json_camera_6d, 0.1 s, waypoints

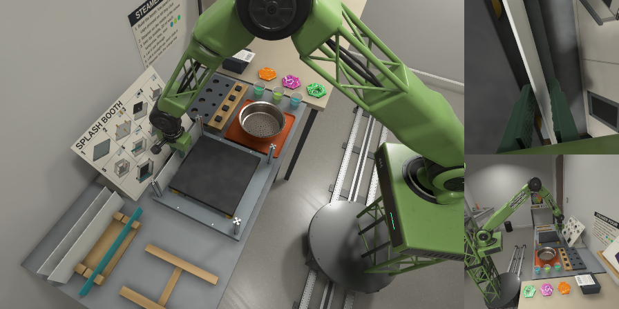R -200 2 1006, -2 53 85, -90 -37 21, 20. Base. Camera 938, 2 -53 -84
{"arm": {"position": [-0.200, 0.002, 1.006], "rotation": [-0.429, 0.759, -0.489, -0.903, -0.372, 0.214], "gripper": 0.020}, "base": [0.000, 0.000, 0.000]}

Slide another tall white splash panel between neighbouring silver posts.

{"arm": {"position": [-0.200, -0.007, 0.991], "rotation": [-0.429, 0.762, -0.485, -0.903, -0.372, 0.214], "gripper": 0.020}, "base": [0.000, 0.000, 0.000]}
